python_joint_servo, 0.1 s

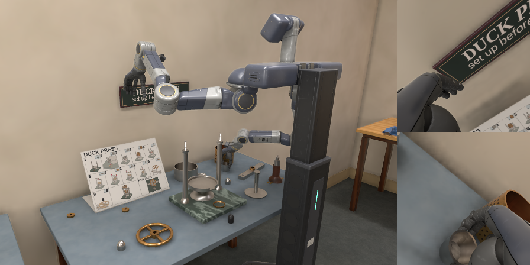R joints 56 20 -92 85 -4 -56 43, 482 -116 40, 0 0 -100, 100 0 0, 43, tips 15 18 124, 24 77 125, 6 76 125, -10 40 62, -21 39 56. L joints 62 94 -55 72 77 -88 6, 561 415 508, 0 0 -100, -100 1 0, 96, tips 15 12 123, 21 -106 124, 4 -106 125, -13 -107 122, -28 -104 102. Torso joints 656. Base. Camera -728 1088 740, 74 -61 -28, -63 -78 2
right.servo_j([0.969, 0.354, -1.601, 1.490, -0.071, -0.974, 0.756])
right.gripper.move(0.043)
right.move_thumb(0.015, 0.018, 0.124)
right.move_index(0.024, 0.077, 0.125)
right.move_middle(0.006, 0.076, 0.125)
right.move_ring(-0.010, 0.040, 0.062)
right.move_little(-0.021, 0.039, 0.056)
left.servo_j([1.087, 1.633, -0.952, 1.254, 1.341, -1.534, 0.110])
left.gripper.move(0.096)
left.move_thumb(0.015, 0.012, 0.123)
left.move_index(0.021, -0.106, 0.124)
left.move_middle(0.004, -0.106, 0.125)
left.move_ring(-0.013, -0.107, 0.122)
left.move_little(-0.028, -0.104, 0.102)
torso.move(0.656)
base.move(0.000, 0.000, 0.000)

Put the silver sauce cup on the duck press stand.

right.servo_j([0.966, 0.356, -1.598, 1.494, -0.070, -0.979, 0.756])
right.gripper.move(0.028)
right.move_thumb(0.017, 0.043, 0.118)
right.move_index(0.022, 0.062, 0.123)
right.move_middle(0.006, 0.065, 0.122)
right.move_ring(-0.010, 0.040, 0.059)
right.move_little(-0.021, 0.039, 0.055)
